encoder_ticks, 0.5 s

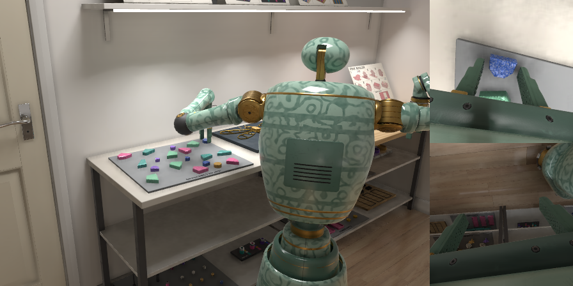R joints 73 84 -43 123 -133 133 109, 399 -401 152, 0 0 -100, -87 49 0, 110. L joints 25 69 -1 97 116 -129 14, 442 526 30, 0 0 -100, -63 -78 0, 52. Torso joints 213. Base. Camera -1323 6 638, 91 24 -32, 26 -97 0
2882,3004,1558,3444,539,3560,3284,110,2335,2831,2039,3151,3373,580,2209,52,213,0,0,2048

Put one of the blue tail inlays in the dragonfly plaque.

2882,3005,1558,3444,539,3560,3285,110,2334,2830,2039,3151,3371,582,2209,34,213,0,0,2048
